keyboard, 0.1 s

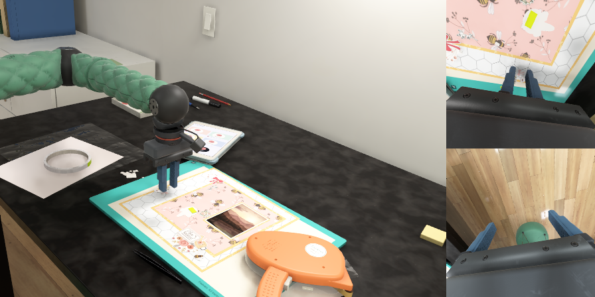R -310 430 129, 0 100 0, -71 0 -71, 110. L -92 563 942, 1 100 0, -73 0 -69, 22. Camera 603, 3 44 90, 100 -8 0

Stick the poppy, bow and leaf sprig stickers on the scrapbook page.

L> f1 s1
